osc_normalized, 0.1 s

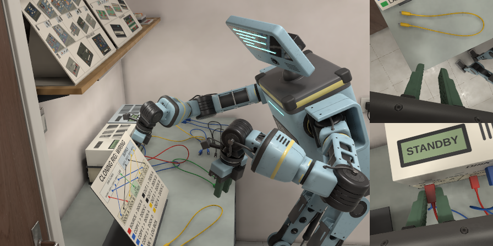R 715 -157 129, 48 -14 -87, -29 -96 0, 16. L 452 372 224, 17 -24 -96, -80 -60 0, 26. Base. Camera 698 1478 900, -12 -92 -37, -99 15 -5

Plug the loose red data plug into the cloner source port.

[0.028, -0.010, 0.000, 0.000, 0.000, 0.000, 0.89, 0.000, 0.000, 0.000, 0.000, 0.000, 0.000, 0.53, 0.000, 0.000, 0.000]
